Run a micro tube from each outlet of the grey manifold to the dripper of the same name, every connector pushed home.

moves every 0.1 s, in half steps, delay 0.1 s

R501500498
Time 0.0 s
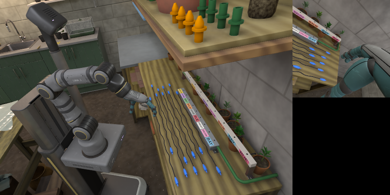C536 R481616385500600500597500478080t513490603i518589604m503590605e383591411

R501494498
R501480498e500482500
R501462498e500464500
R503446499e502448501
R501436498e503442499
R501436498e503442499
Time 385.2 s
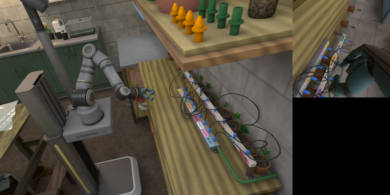C536 R492661468582556488518493598010t515523591i514556591m505536562e408591496

hold
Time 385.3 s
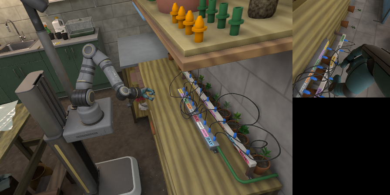C536 R492661468582556488518493598010t515523591i514556591m505536562e408591496

done
